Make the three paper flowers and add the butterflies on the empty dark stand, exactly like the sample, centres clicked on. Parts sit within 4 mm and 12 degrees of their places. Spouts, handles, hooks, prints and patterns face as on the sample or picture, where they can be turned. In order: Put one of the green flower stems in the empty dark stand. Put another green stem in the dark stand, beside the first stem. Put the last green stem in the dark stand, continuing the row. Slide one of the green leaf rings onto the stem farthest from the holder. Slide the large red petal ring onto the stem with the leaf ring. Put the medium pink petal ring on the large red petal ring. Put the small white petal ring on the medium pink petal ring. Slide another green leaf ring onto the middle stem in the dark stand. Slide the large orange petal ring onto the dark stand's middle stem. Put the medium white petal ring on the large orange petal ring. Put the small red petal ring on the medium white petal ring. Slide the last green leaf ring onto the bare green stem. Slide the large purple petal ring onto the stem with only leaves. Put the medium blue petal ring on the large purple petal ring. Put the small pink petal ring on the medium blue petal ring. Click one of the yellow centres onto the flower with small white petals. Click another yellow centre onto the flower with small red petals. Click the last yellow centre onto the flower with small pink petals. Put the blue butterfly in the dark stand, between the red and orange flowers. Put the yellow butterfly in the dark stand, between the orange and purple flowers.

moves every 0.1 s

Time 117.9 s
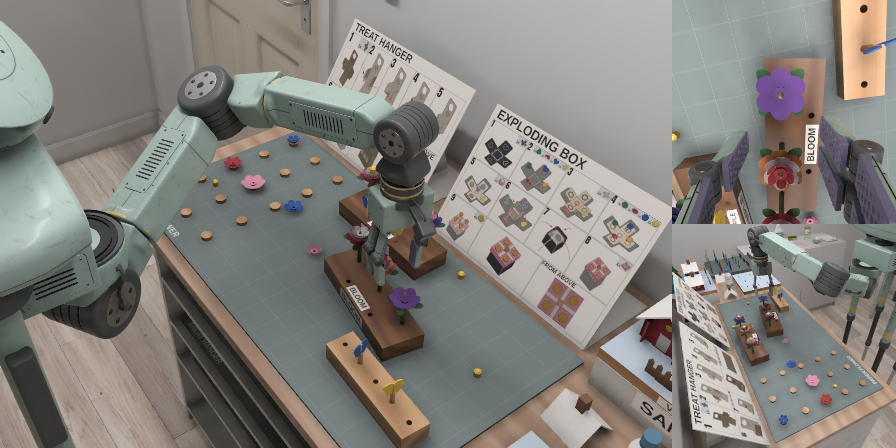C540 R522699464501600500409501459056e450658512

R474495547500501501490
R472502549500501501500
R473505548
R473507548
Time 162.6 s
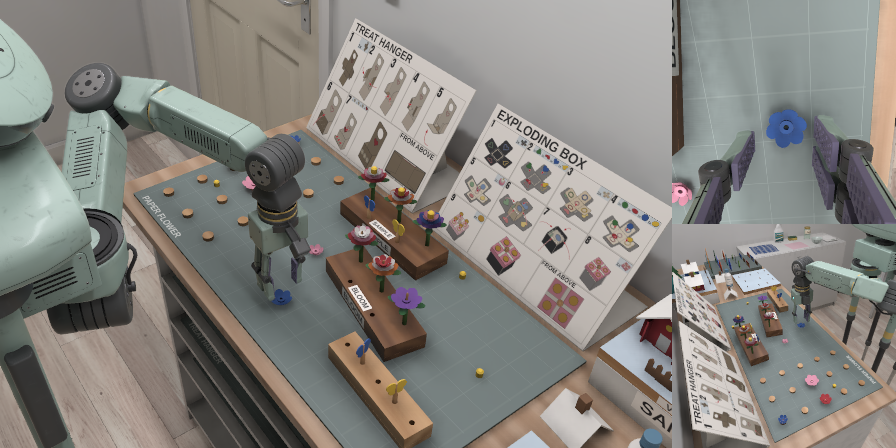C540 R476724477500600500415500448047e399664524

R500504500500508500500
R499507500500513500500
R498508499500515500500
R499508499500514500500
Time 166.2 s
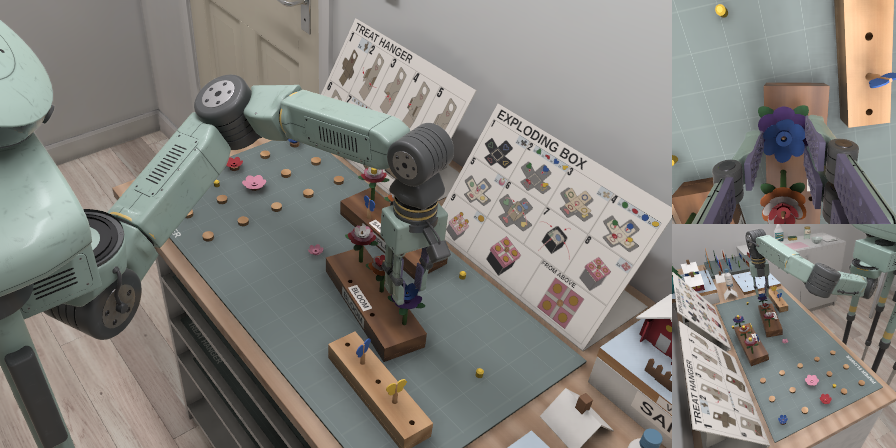C540 R528705456500600500409500459033e457660509

R500508500500500500513
R500506500
hold
R500501501
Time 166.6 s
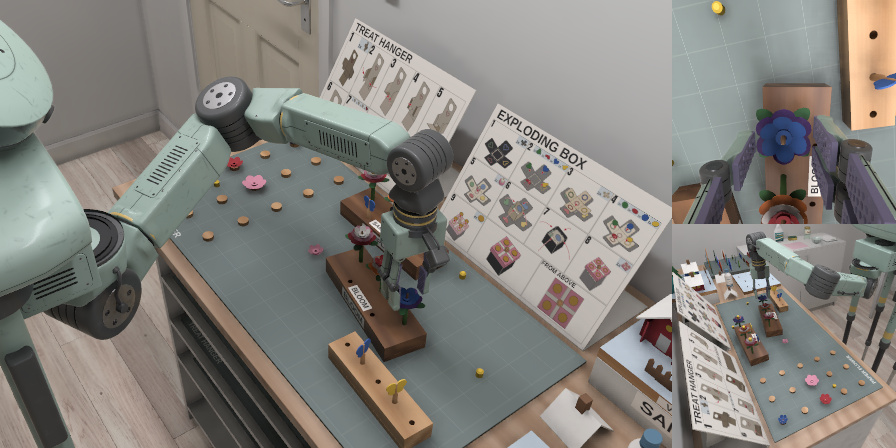C540 R528707456500600500409500459046e457662509

hold
hold
hold
hold
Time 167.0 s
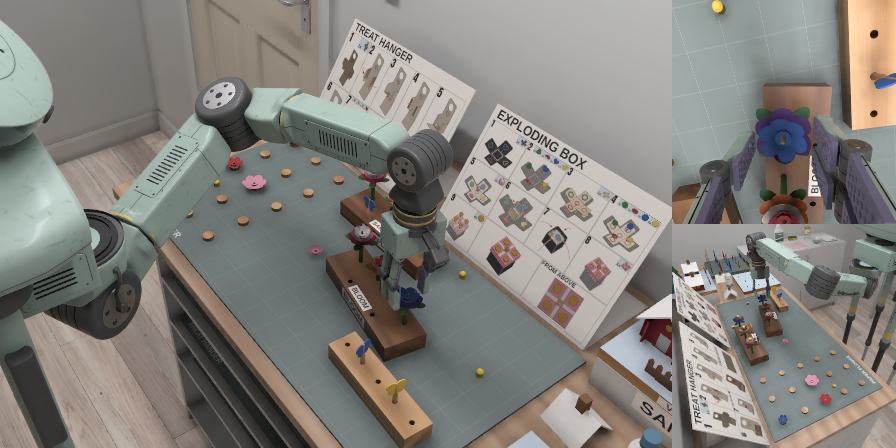C540 R528707456500600500409500459046e457662509

hold
hold
hold
hold
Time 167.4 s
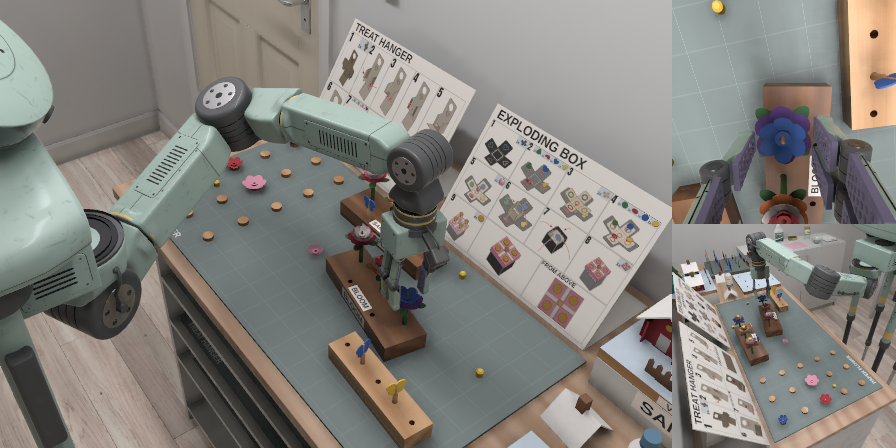C540 R528707456500600500409500459046e457662509

hold
hold
hold
hold
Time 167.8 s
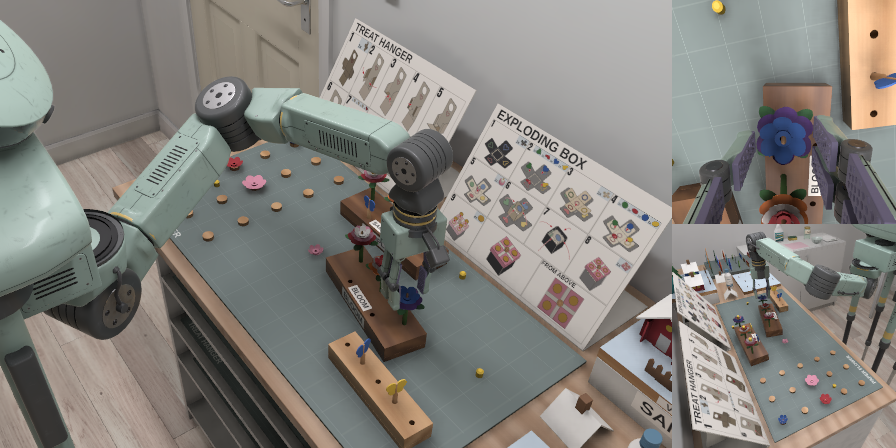C540 R528707456500600500409500459046e457662509

hold
hold
R500490500500499500500
R498480503500498500500
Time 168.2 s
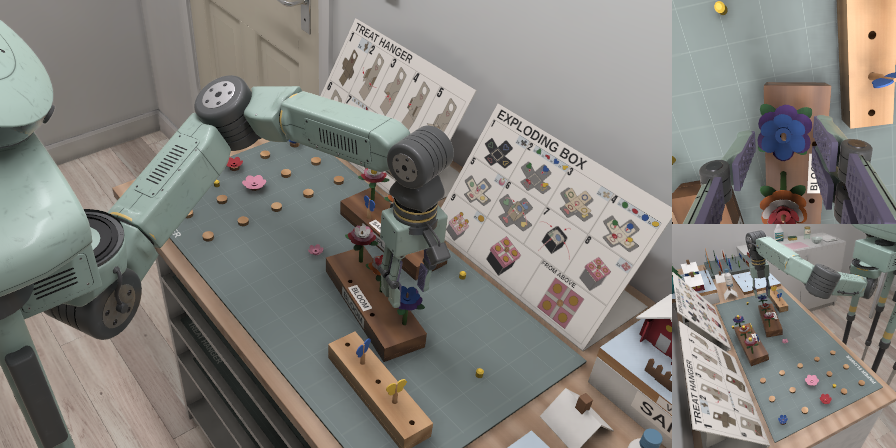C540 R528705456500600500409500458046e456661509

R490474513500497500500
R482476525500496500500
R475483536500495500500
R471493541500494501492
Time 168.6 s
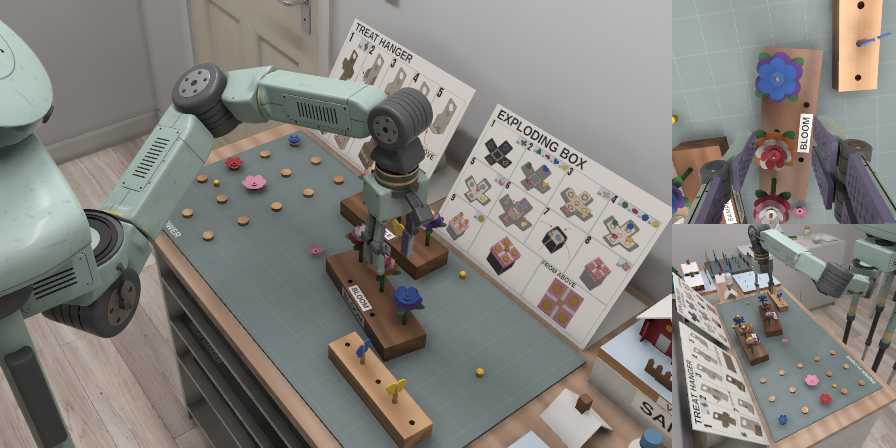C540 R520696467501600500412500452046e447657513

R469502544500494501500
R469506544500494500500
R468510545501494500500
R469513543500494501500
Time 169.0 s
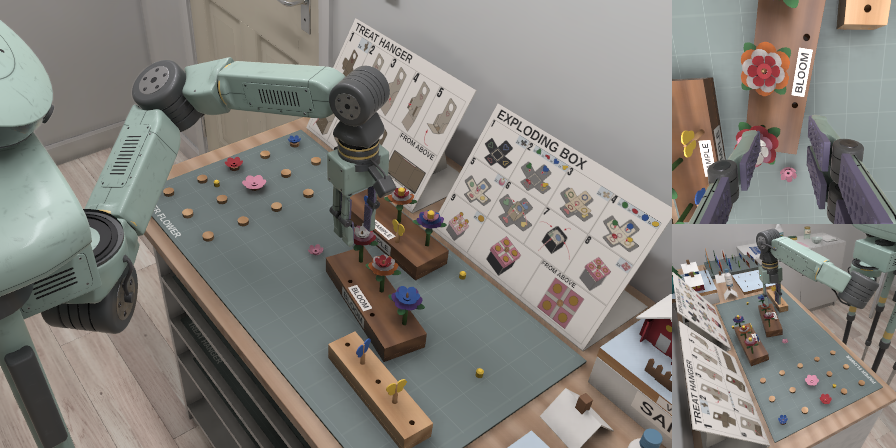C540 R506699485501600500417501445038e429661521

R469518543500494501500
R472522540500494501500
R474528537501494501500
R477535534501494501500
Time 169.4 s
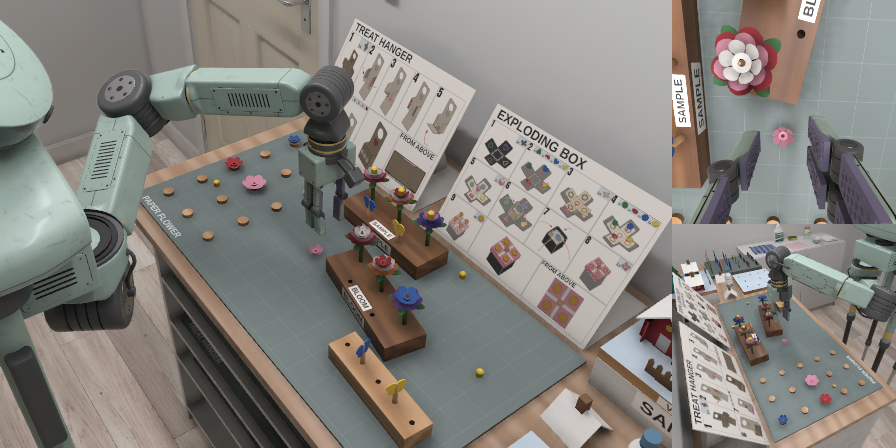C540 R495709502500600500422500438038e412668526

R483539524500495500500
R488540516500495500500
R494531508
R498521503500498500500
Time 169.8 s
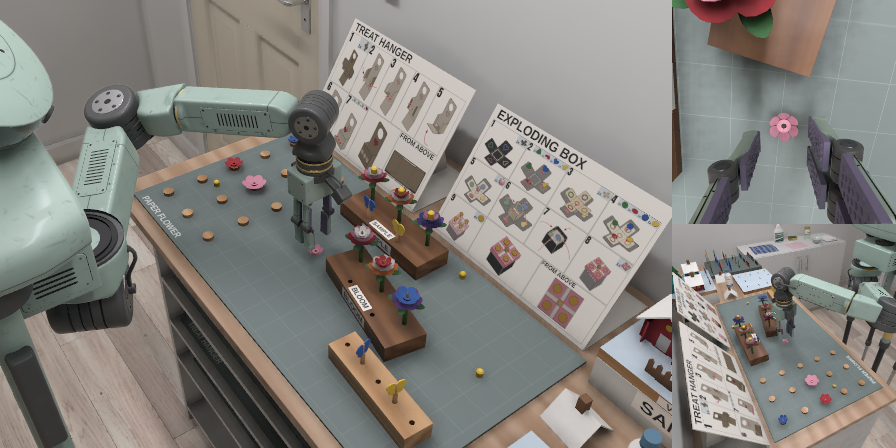C540 R490724508500600500425500433038e404677528

R500511500
hold
hold
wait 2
R500505500500499500500
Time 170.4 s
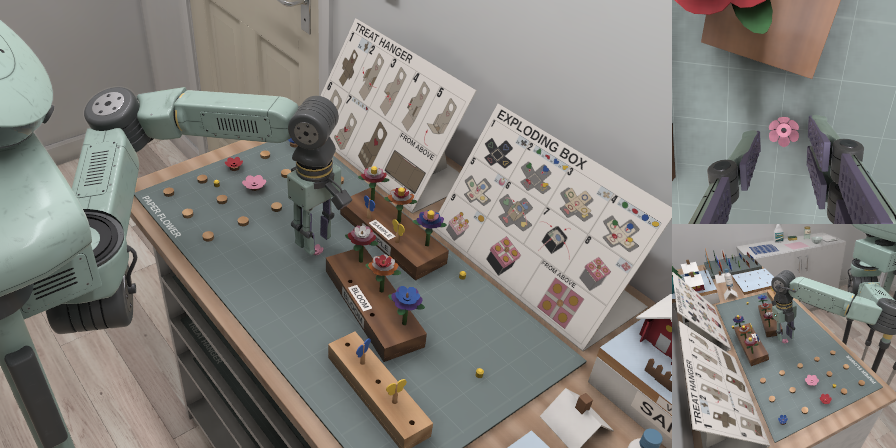C540 R490726508500600500426500433038e403678529

R500511500
R500513500
R501509500501500500487
R500505500
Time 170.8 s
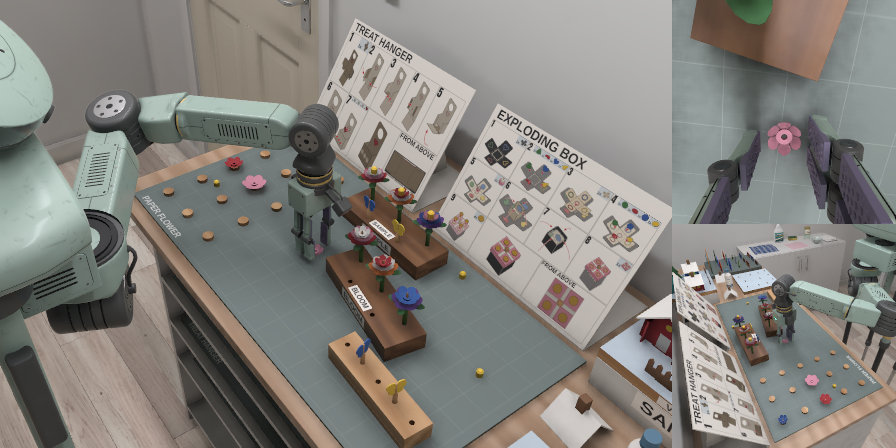C540 R490730508500600500427500432038e403680529

R500503500500500500500
hold
hold
hold
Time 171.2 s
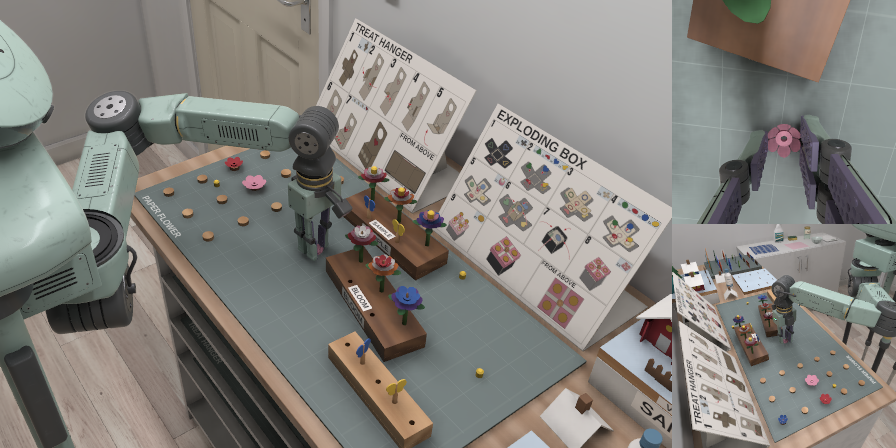C540 R490730508500600500427500432026e403680529

R500499500
R500491499500501500500
R501482495500502500500
R503473484500503500500
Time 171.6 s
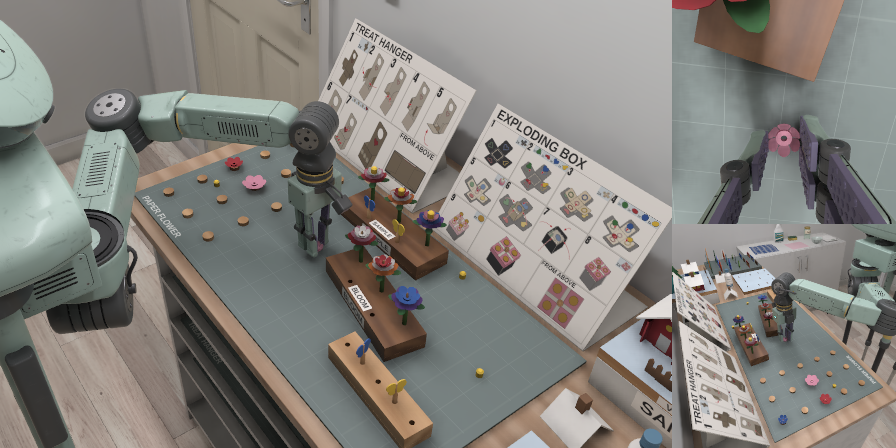C540 R491727507500600500426500433025e404678529

R505470471500505500500
R507473460500506500500
R509477454500506500500
R514480453500506501500
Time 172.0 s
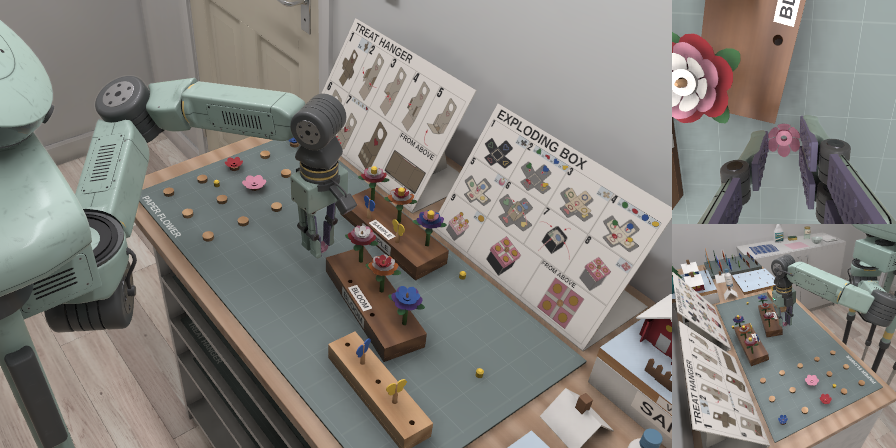C540 R493716492500600501421501439025e411671527

R519480454500506501500
R524481457499506500500
R527481460499506500500
R531480462499506500500
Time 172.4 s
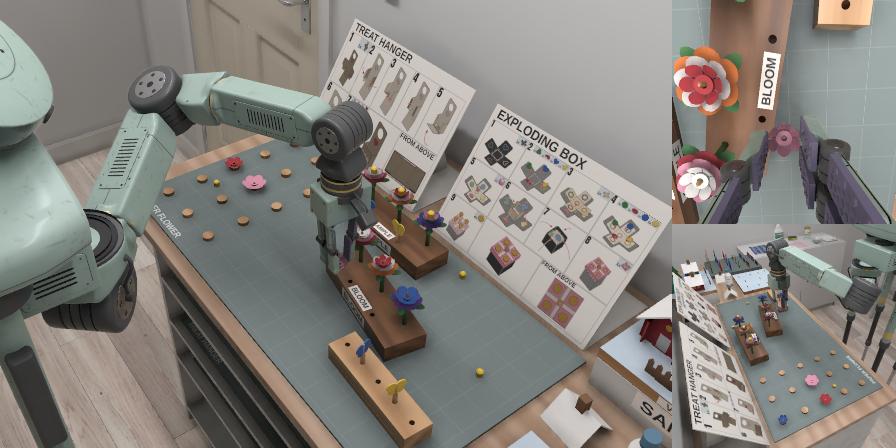C540 R503707474500600500416500446025e429664522

R535480465500506500500
R538481469500506499500
R540483473500506499500
R538489478500505499500
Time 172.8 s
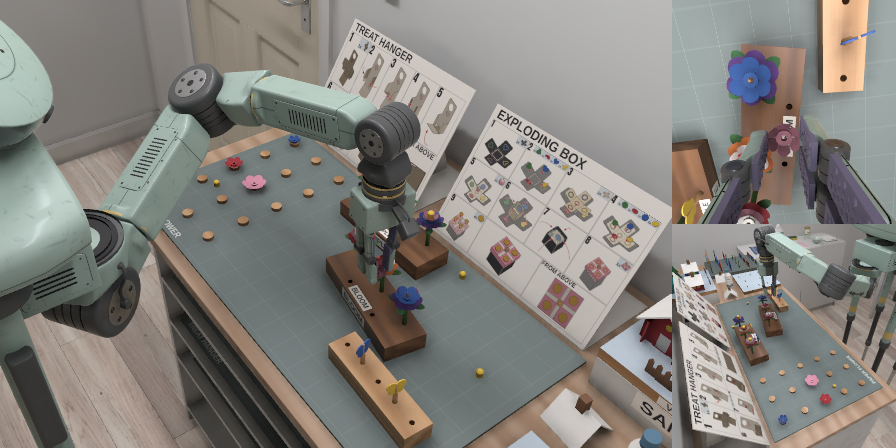C540 R518699461499600500411500454025e448658513

R532497484500504499500
R521506490500503499500
R510512496500503499500
R503509499
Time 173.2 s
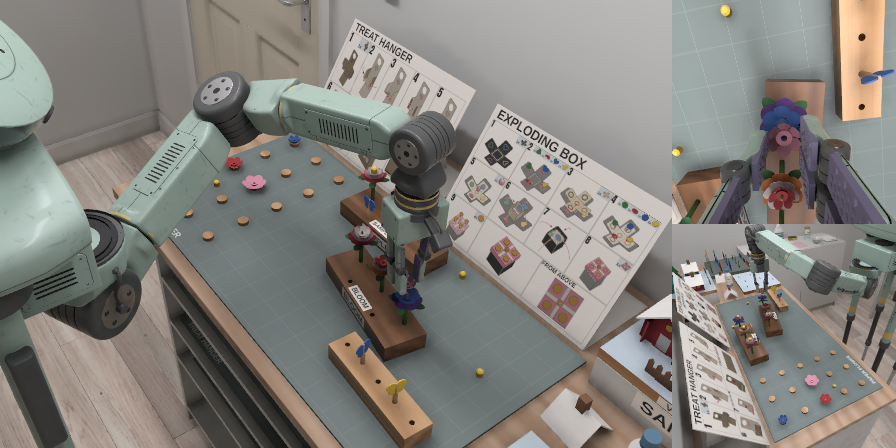C540 R528700456500600501409500458025e457659508

R501504500
hold
hold
hold
R499502500
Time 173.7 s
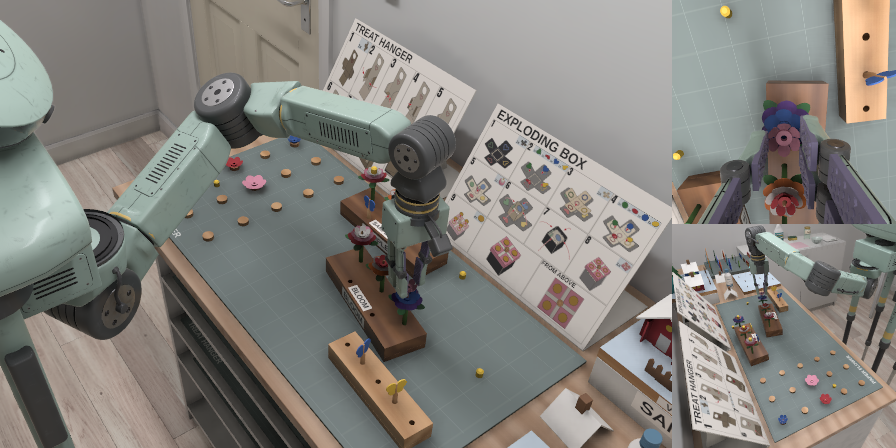C540 R528701456500600501409500459025e457659508

R499505500
R500510500
R500512500499500500513
R500508500
